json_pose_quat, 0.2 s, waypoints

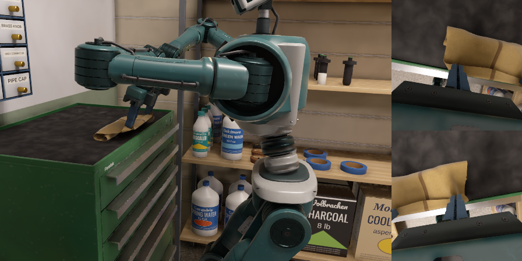R 403 -153 1017, 34 0 -94, -1 -100 0, 3. L 402 21 1013, 34 -1 -94, -3 -100 0, 3. Base. Camera 25 948 1265, 18 -95 -26, -98 -19 3
{"right": {"position": [0.403, -0.153, 1.017], "rotation": [0.002, -0.985, 0.005, -0.172], "gripper": 0.003}, "left": {"position": [0.402, 0.021, 1.013], "rotation": [0.001, 0.985, -0.015, 0.172], "gripper": 0.003}, "base": [0.000, 0.000, 0.000]}

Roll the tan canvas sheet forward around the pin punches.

{"right": {"position": [0.397, -0.156, 1.018], "rotation": [-0.003, -0.985, 0.005, -0.172], "gripper": 0.035}, "left": {"position": [0.397, 0.024, 1.015], "rotation": [-0.002, 0.985, -0.014, 0.172], "gripper": 0.035}, "base": [0.000, 0.000, 0.001]}
